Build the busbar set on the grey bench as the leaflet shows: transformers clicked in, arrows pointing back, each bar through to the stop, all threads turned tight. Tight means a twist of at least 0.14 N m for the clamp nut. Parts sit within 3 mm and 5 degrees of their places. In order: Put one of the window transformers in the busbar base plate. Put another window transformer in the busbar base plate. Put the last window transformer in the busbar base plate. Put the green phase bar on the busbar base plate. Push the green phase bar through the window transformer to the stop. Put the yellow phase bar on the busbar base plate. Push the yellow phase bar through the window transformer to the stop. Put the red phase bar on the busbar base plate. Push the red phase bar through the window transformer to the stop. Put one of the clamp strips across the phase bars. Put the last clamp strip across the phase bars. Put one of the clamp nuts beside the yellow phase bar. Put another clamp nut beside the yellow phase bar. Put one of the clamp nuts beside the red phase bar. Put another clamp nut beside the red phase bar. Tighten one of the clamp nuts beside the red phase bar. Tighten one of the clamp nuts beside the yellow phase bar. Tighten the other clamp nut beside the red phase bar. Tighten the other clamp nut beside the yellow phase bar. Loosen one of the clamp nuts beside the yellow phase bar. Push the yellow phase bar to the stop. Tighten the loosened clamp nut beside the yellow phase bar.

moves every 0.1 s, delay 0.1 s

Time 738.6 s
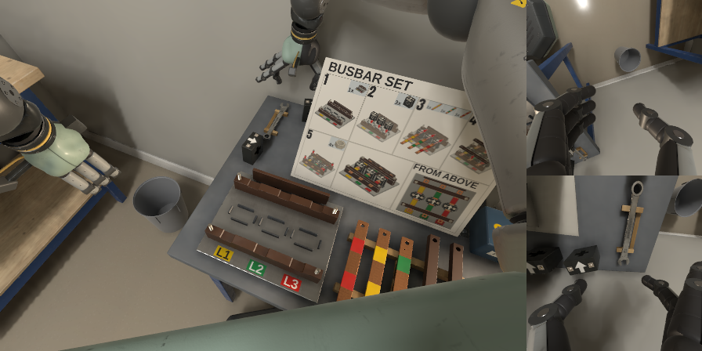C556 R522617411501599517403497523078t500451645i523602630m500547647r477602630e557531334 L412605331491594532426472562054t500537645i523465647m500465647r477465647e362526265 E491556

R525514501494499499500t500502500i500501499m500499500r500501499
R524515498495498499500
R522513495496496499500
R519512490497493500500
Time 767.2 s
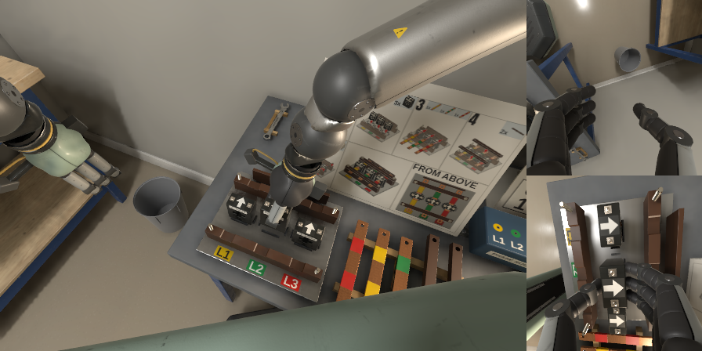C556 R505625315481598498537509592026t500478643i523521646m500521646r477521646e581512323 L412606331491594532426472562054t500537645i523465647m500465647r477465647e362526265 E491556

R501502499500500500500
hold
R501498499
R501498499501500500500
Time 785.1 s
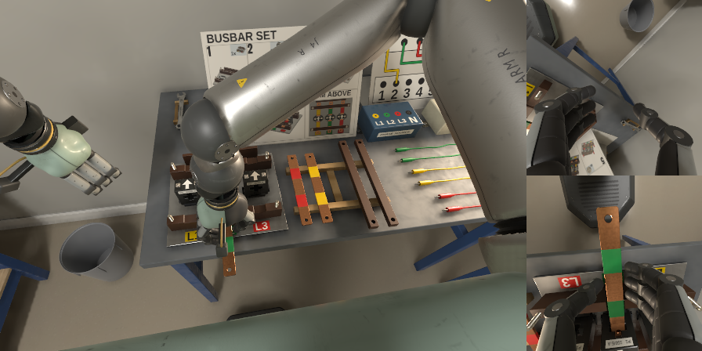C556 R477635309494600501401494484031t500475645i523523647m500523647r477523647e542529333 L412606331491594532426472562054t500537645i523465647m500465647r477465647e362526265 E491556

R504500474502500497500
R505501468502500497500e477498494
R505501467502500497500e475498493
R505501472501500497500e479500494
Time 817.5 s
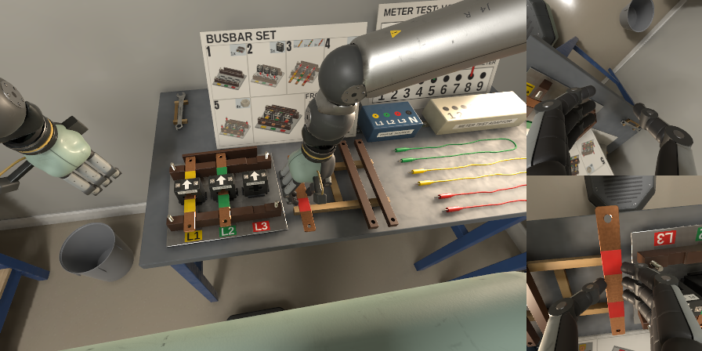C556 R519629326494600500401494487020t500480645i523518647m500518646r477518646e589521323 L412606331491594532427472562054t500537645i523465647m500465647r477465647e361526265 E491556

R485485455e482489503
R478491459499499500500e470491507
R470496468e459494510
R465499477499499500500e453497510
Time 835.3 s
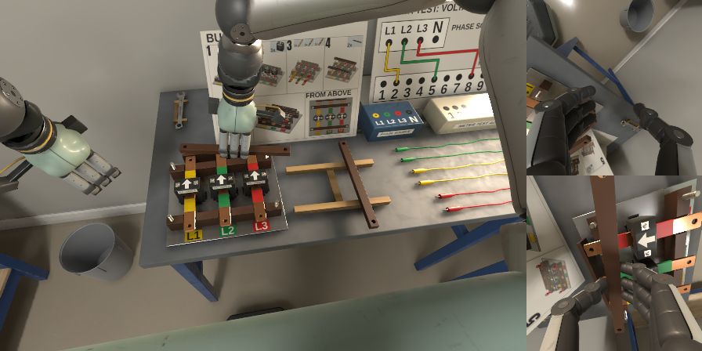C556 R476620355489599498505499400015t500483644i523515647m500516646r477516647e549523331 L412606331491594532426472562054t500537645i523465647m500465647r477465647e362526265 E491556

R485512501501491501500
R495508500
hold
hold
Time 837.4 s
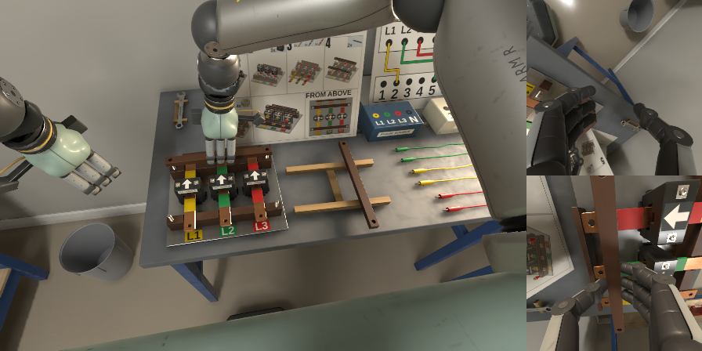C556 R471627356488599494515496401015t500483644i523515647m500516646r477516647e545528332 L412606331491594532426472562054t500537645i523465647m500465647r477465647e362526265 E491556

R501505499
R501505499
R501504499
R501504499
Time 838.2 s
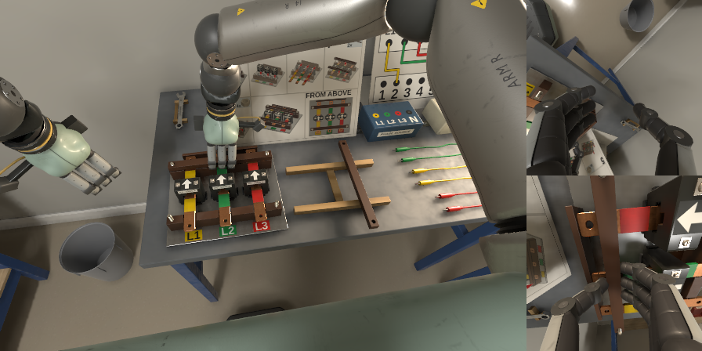C556 R471632356488599494515496401015t500483644i523515647m500516646r477516647e544531333 L412606331491594532426472562054t500537645i523465647m500465647r477465647e362526265 E491556

hold
hold
Rt500510496i500494498m500494498r500494498
Rt500499500i500499500m500499500r500499500
Ri500501500m500501500r500501500
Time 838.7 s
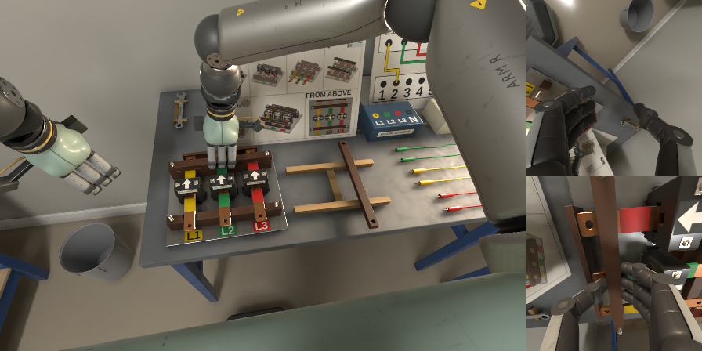C556 R471632356488599494515496401015t500483644i523515647m500516647r477516647e544531333 L412606331491594532426472562054t500537645i523465647m500465647r477465647e362526265 E491556

Rt500499500
Ri500501500m500501500r500501500
Rt500499500i500501500m500501500r500501500
Rt500495500i500504499m500504499r500504499
Rt500494500i500505499m500505499r500505499
Rt500493501i500503500m500503500r500503500
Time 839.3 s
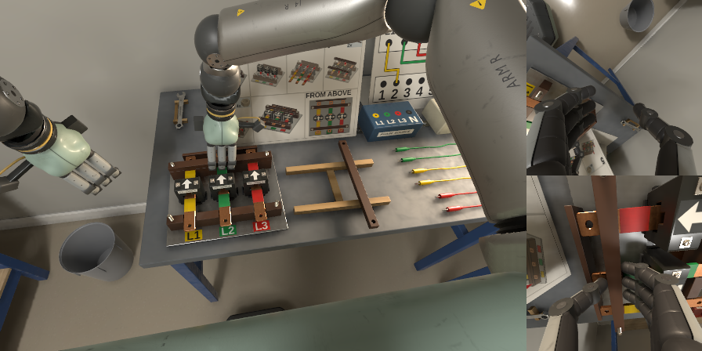C556 R471632356488599494515496401022t500480644i523520646m500520646r477521646e544531333 L412606331491594532426472562054t500537645i523465647m500465647r477465647e362526265 E491556

hold
R504492499500501500500t500495501
R508478498500503500500
R518467497502510501500t500499500e523480497
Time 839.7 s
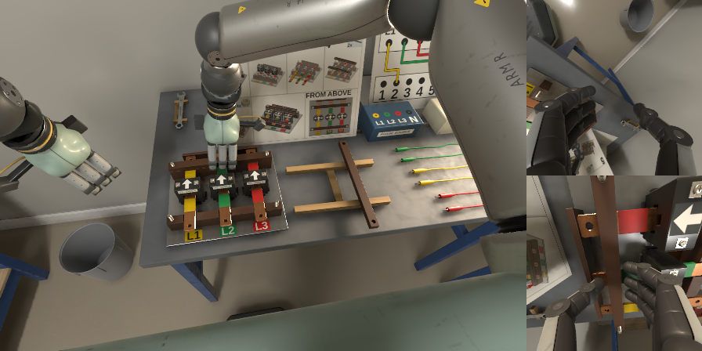C556 R472630356488599495513496401028t500476645i523521647m500522647r477522647e545530333 L412606331491594532426472562054t500537645i523465647m500465647r477465647e362526265 E491556

R533467494504519501500t500501500e540479496
R545475493506526502500e552486495
R551488492506528502500e555495494
R553499492504528502500e551501492
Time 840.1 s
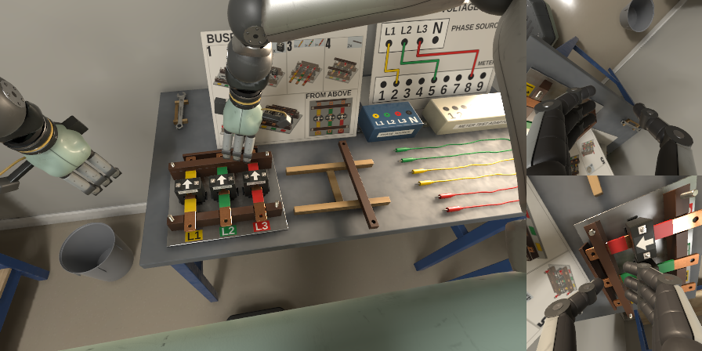C556 R487618354486599506483503402028t500476645i523521647m500522647r477522647e562522331 L412606331491594532426472562054t500537645i523465647m500465647r477465647e362526265 E491556

R552507493501527501500
R551510493499526501500
R552510493498526501500
R553510493498526500500
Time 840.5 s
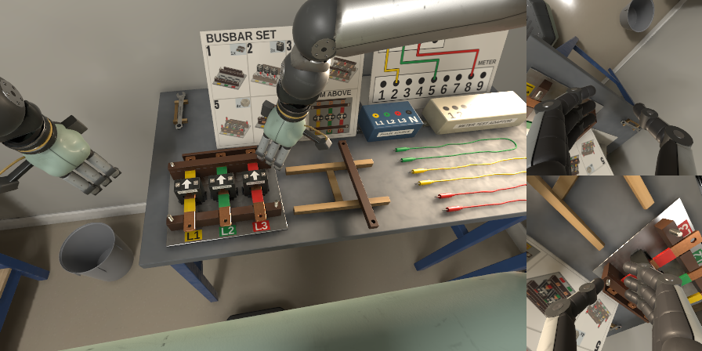C556 R509621351488598513446504416028t500476645i523521647m500522647r477522647e583524327 L412606331491594532426472562054t500537645i523465647m500465647r477465647e361526265 E491556

R553510492499526500500e539508483
R552509493498526500500
R551509494496526500500
R552510493495526500500
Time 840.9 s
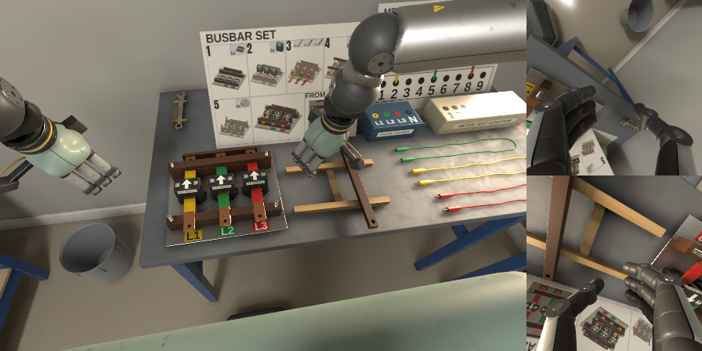C556 R531625348492599514417502444028t500476645i523521647m500522647r477522647e601528319 L412606331491594532427472562054t500537645i523465647m500465647r477465647e361526265 E491556

R550510494496526500500
R546509494496524499500e526508479
R537506495498519499500e520505482
R526504496500513499500
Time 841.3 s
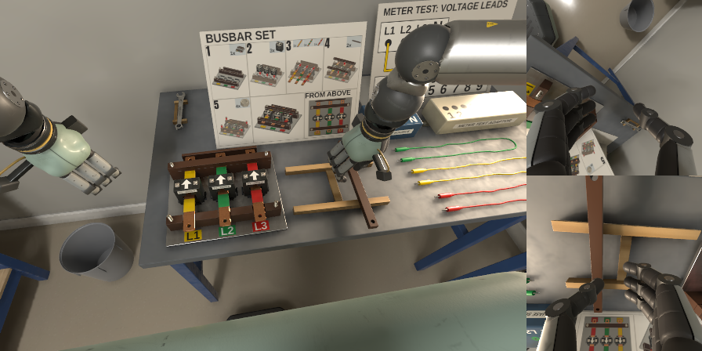C556 R552630346497599510403499477028t500476645i523521647m500522647r477522647e615534309 L412606331491594532427472562054t500537645i523465647m500465647r477465647e361526265 E491556

R515502497500508499500
R507501498
R502499500500501500500
hold
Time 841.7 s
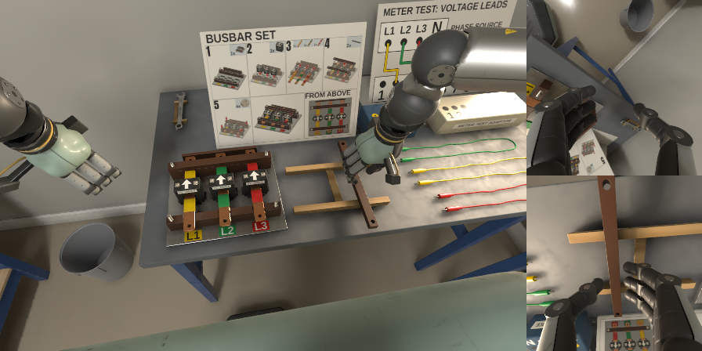C556 R558631345499599510401500487028t500476645i523521647m500522647r477522647e620536304 L412606331491594532427472562054t500537645i523465647m500465647r477465647e361526265 E491556

R500499499
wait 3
R499499499
R498499499
hold
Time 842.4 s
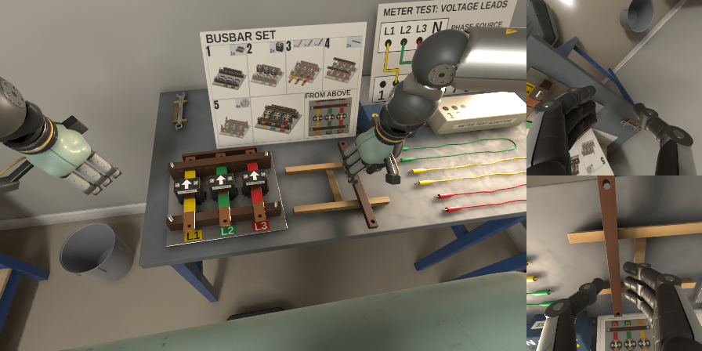C556 R558631345498599510401500488028t500476645i523521647m500522647r477522647e620536304 L412606331491594532427472562054t500537645i523465647m500465647r477465647e361526265 E491556

hold
hold
R500507499
R501514499
R501516499
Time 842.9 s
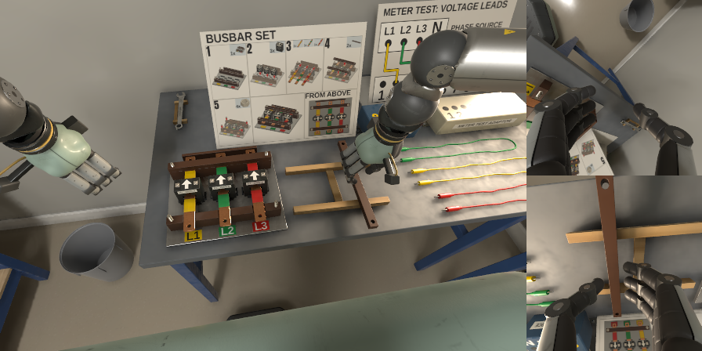C556 R558632345498599510401500488028t500476645i523521647m500522647r477522647e620536305 L412606331491594532427472562054t500537645i523465647m500465647r477465647e361526265 E491556

R500513499
R500511499
R500509499
R500505499
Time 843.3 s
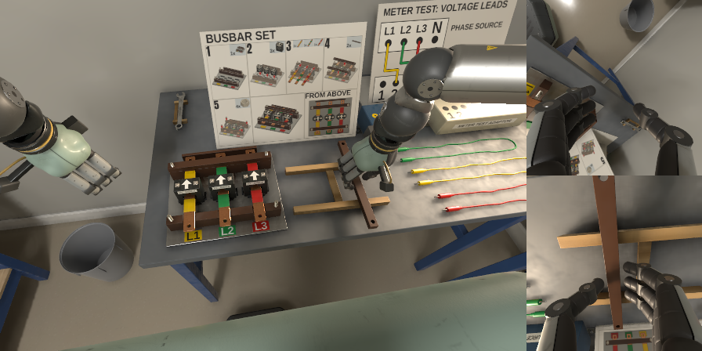C556 R558638345498599510401500488028t500476645i523521647m500522647r477522647e619539306 L412606331491594532427472562054t500537645i523465647m500465647r477465647e361526265 E491556

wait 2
Rt500501500i500498500m500498500r500498500
R500499499t500504500i500495500m500495500r500495500
Ri500495500m500495500r500495500
Rt500504500i500495500m500495500r500495500
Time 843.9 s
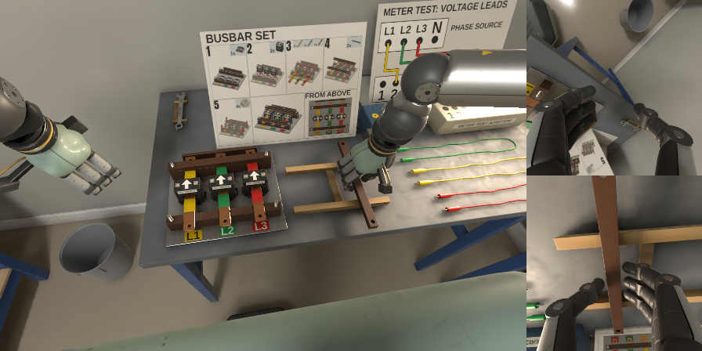C556 R558640345498599510401500487025t500477645i523520647m500520647r477520647e619540306 L412606331491594532427472562054t500537645i523465647m500465647r477465647e361526265 E491556

Rt500504500i500495500m500495500r500495500
Rt500504501i500494500m500495500r500495500
Rt500499501i500499500m500499500r500498500
Rt500507497i500496498m500496498r500496498
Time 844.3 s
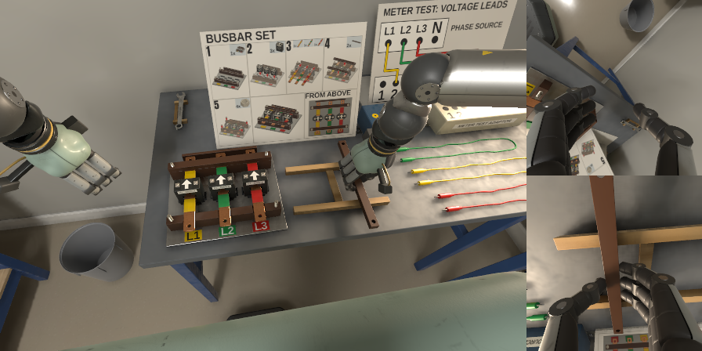C556 R558640345498599510401500487017t500480645i523515647m500515647r477515647e619540306 L412606331491594532427472562054t500537645i523465647m500465647r477465647e361526265 E491556

Rt500516493i500492497m500493497r500493497
Rt500522490i500489496m500490496r500490496
Ri500489496m500490496r500490496
Rm500489496r500489496
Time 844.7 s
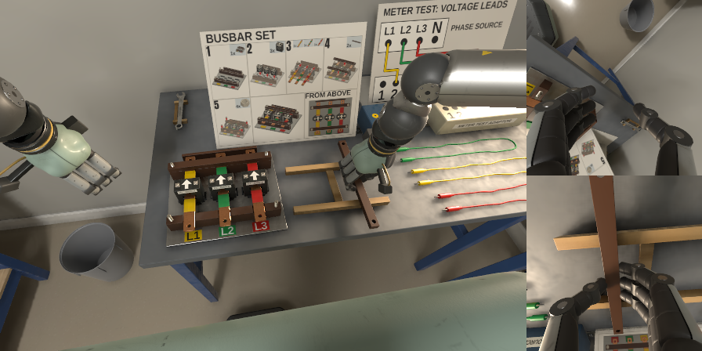C556 R558640345498599510401500487015t500482644i523514647m500514646r477514647e619540306 L412606331491594532427472562054t500537645i523465647m500465647r477465647e361526265 E491556

R500497499i500488495
R499489498
R495480497500497500500
R484473494500489500500e491483505
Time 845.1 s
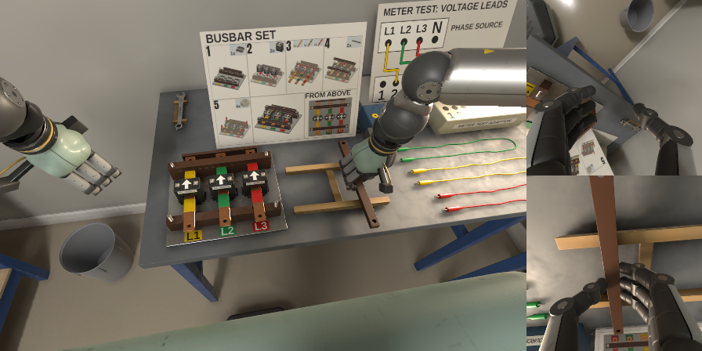C556 R557637345498599510401500487015t500482644i523514647m500514646r477514647e619538305 L412606331491594532427472562054t500537645i523465647m500465647r477465647e361526265 E491556

R472470491500481500500
R463470487500476500500
R458473486500474500500
R456479485500474500500
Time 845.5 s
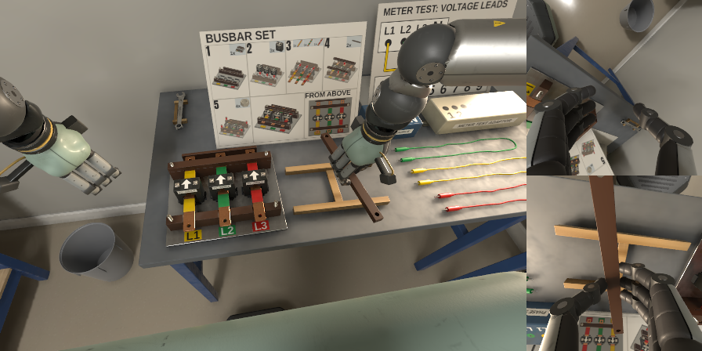C556 R545625341495599509409500459015t500482644i523514647m500514646r477514647e612530311 L412606331491594532427472562054t500537645i523465647m500465647r477465647e361526265 E491556

R453484484500473501500
R452491484500473501500e463487522
R451495484500474501500e459487522
R451498484500474501500
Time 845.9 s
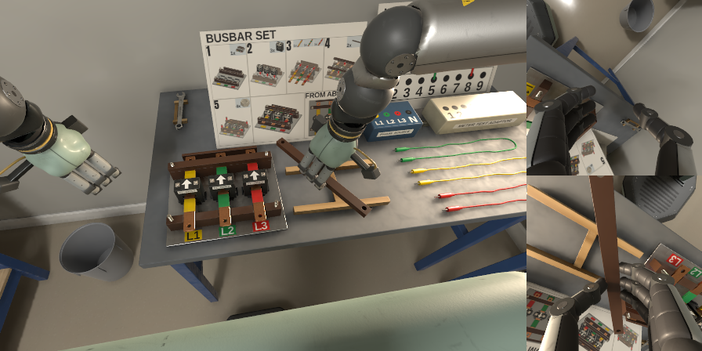C556 R527620336492599507429499430015t500482644i523514647m500514646r477514647e601525318 L412606331491594532427472562054t500537645i523465647m500465647r477465647e361526265 E491556

R452498483500474501500
R451498483500474501500
R451498484501475501500
R452498484501474501500e451493510
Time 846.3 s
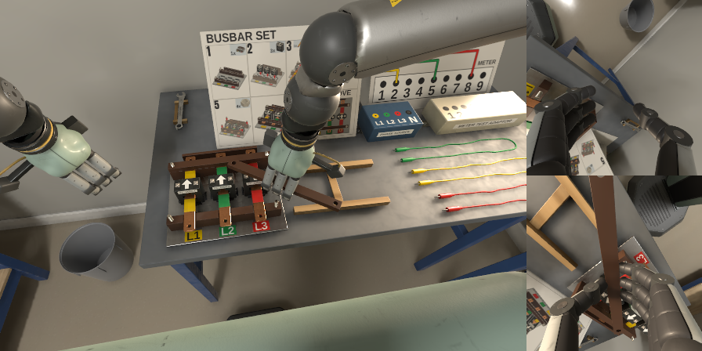C556 R505619329490599503461499408015t500482644i523514647m500514646r477514647e582522327 L412606331491594532426472562054t500537645i523465647m500465647r477465647e361526265 E491556

R453499484500474500500
R456504485500476500500
R461510487500478501500
R474513491500484501500
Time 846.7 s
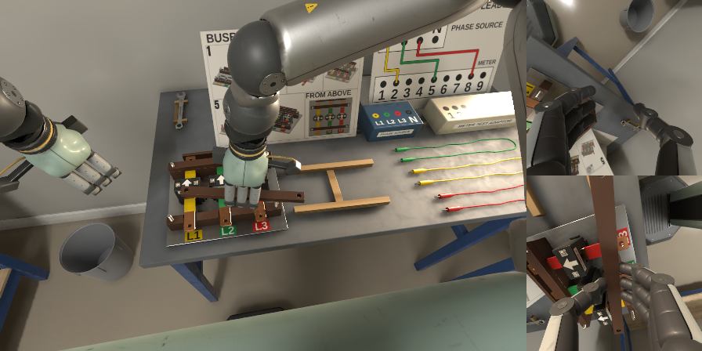C556 R485620322489599499499499400015t500482644i523514647m500514646r477514647e561521331 L412606331491594532426472562054t500537645i523465647m500465647r477465647e362526265 E491556

R487512495500491501500
R496507497500496501500
hold
hold
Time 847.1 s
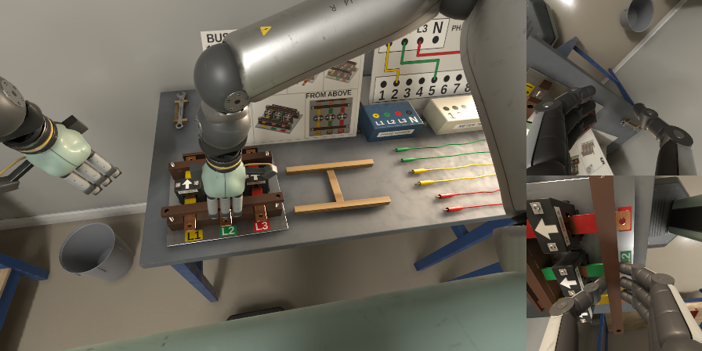C556 R476625320489599497515499401014t500482644i523514647m500514646r477514647e552524332 L412606331491594532426472562054t500537645i523465647m500465647r477465647e362526265 E491556

hold
hold
hold
R502499500
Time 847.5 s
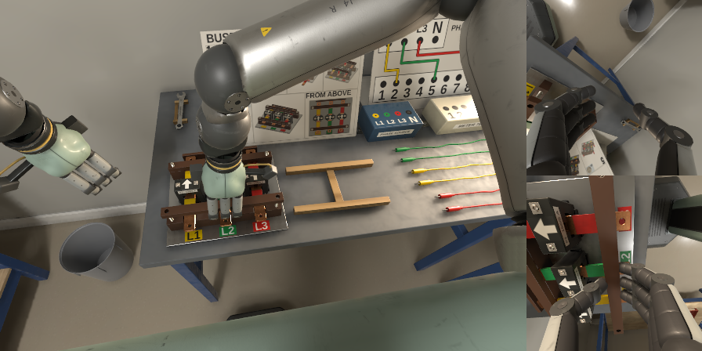C556 R476625320489599497515499401014t500482644i523514647m500514646r477514647e553524332 L412606331491594532426472562054t500537645i523465647m500465647r477465647e362526265 E491556

hold
R502499500
hold
hold
hold
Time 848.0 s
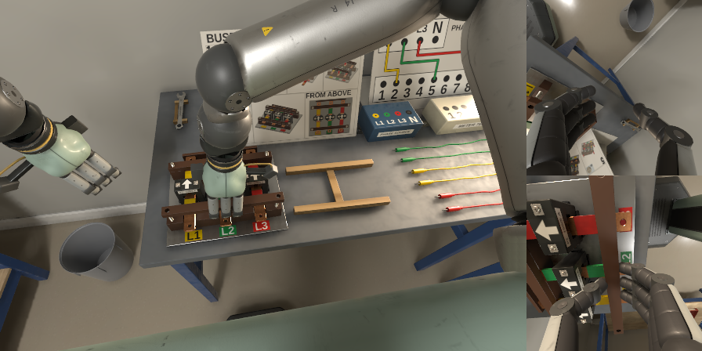C556 R477625320489599497515499401014t500482644i523514647m500514646r477514647e553524332 L412606331491594532426472562054t500537645i523465647m500465647r477465647e362526265 E491556

R500499499
R499500498499500499500
R499501498498500499500
R500501499
R501502499
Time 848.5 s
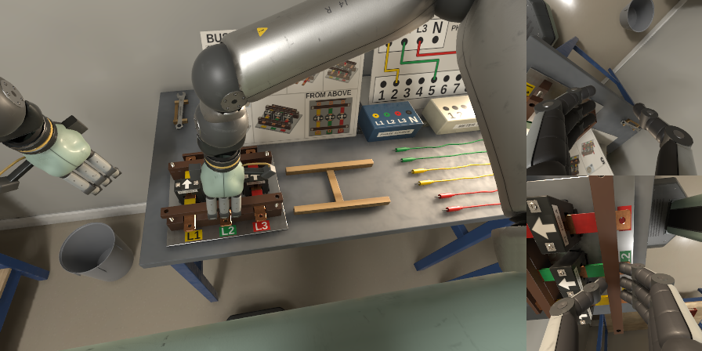C556 R476626320490599495515497401014t500482644i523514647m500514646r477514647e552525332 L412606331491594532426472562054t500537645i523465647m500465647r477465647e362526265 E491556

R501503498
R501504498
R501504499
R501505499
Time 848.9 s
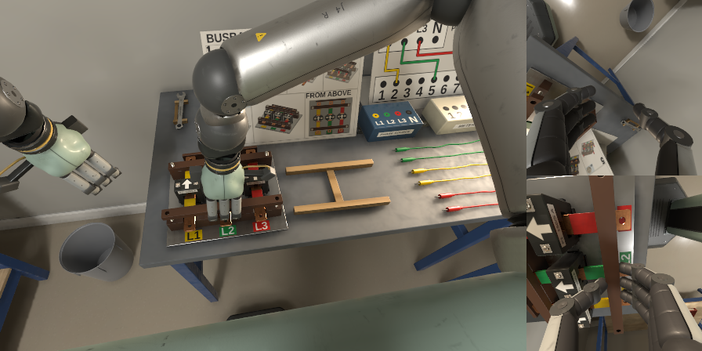C556 R476627320490599495515497401014t500482644i523514647m500514646r477514647e551526332 L412606331491594532426472562054t500537645i523465647m500465647r477465647e362526265 E491556

R501505499
R501505499
R501504499
R501504499
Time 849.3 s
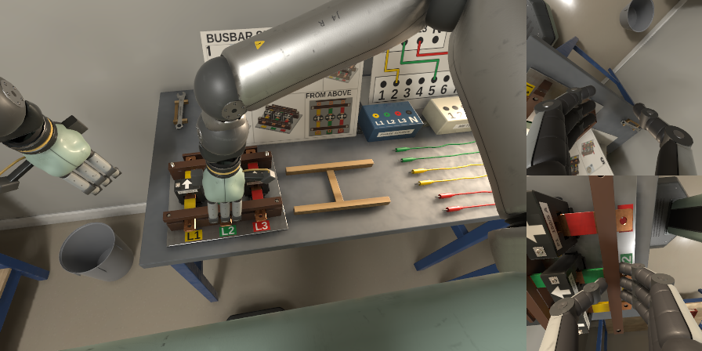C556 R476630320490599495515497401014t500482644i523514647m500514646r477514647e551527333 L412606331491594532426472562054t500537645i523465647m500465647r477465647e362526265 E491556

R502504500
R502503500
R501503499
hold
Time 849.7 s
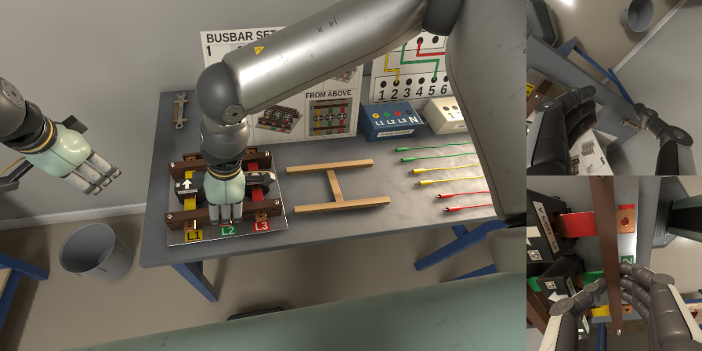C556 R476632320490599495515497401014t500482644i523514647m500514646r477514647e551529333 L412606331491594532426472562054t500537645i523465647m500465647r477465647e362526265 E491556

R501500499
R501499499
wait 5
Rt500510496i500494498m500494498r500494498
Rt500501500i500499500m500499500r500499500
Rt500499500i500501500m500501500r500501500
hold
Rt500499500i500501500m500501500r500501500
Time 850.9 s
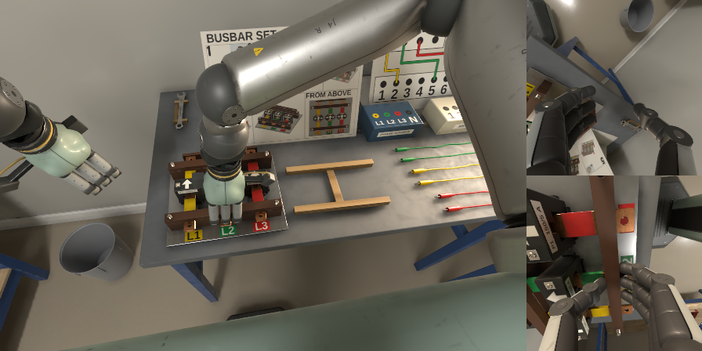C556 R476632320490599495515497401017t500481645i523515647m500515647r477516647e550529333 L412606331491594532426472562054t500537645i523465647m500465647r477465647e362526265 E491556

hold
Rt500495499i500505499m500505499r500505499
Rt500493500i500507500m500507500r500506500
Rt500493500i500506500m500506500
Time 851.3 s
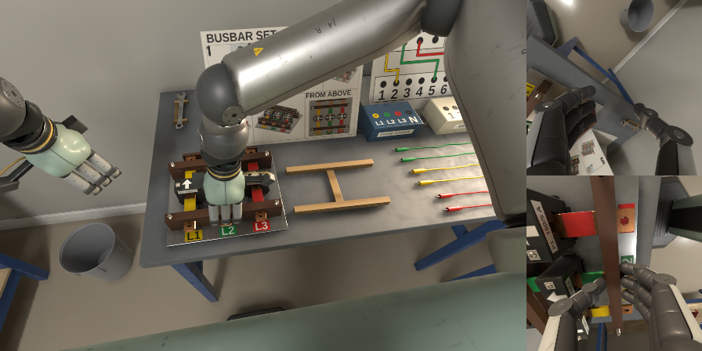C556 R476632320490599495515497401020t500479644i523517647m500517647r477517647e550529333 L412606331491594532426472562054t500537645i523465647m500465647r477465647e362526265 E491556

Rt500497501r500503500
R502492499t500500501
R502479499
R501472499
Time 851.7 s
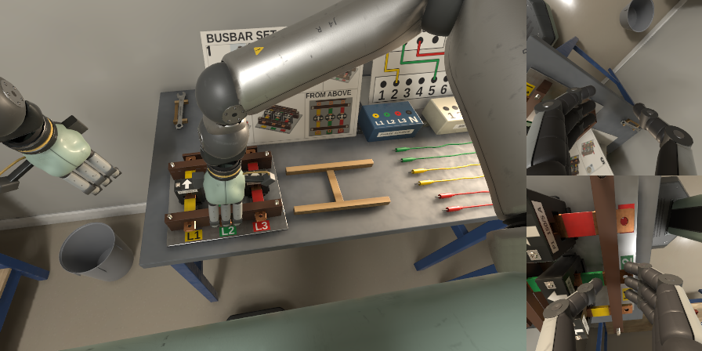C556 R476631320490599495515497401031t500474645i523523647m500523647r477522647e551528333 L412606331491594532426472562054t500537645i523465647m500465647r477465647e362526265 E491556

R500475499t500501500
R501484499
hold
hold
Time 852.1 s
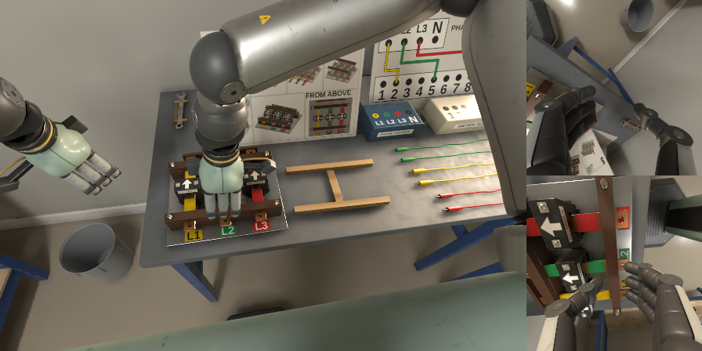C556 R476621320490599495515497401031t500475645i523523647m500523647r477523647e553523332 L412606331491594532426472562054t500537645i523465647m500465647r477465647e362526265 E491556

hold
hold
hold
R501499498
hold
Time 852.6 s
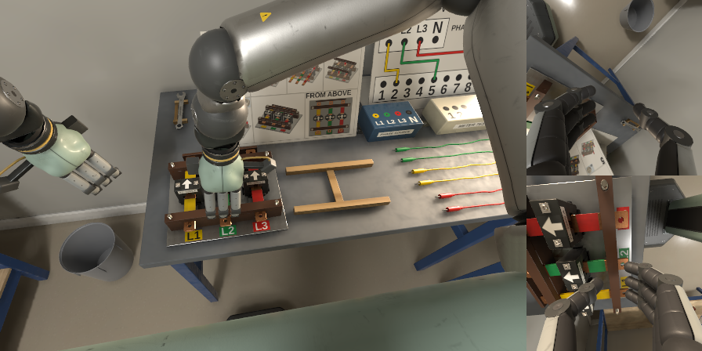C556 R476621320490599495515497401030t500475645i523523647m500523647r477523647e553522332 L412606331491594532426472562054t500537645i523465647m500465647r477465647e362526265 E491556

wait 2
Lt500502501i500496501m500498501r500496501
Lt500511503i500484501m500488502r500484501
Lt500522503i500455496m500475502r500455496
Lt500531500i500451491m500467499r500451491
